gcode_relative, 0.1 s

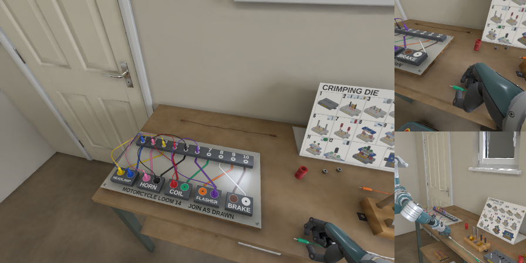R 341 -253 861, 2 54 -84, 100 -2 1, 11, tips 17 28 106, 17 66 108, 6 43 74, -10 40 66, -21 39 60. Base. Camera 131 14 1432, 70 18 -69, 24 -97 0

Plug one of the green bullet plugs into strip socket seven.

G91 G1 X0.2 Y1.4 Z-3.6 A0.0 B0.0 C0.0 S11.5
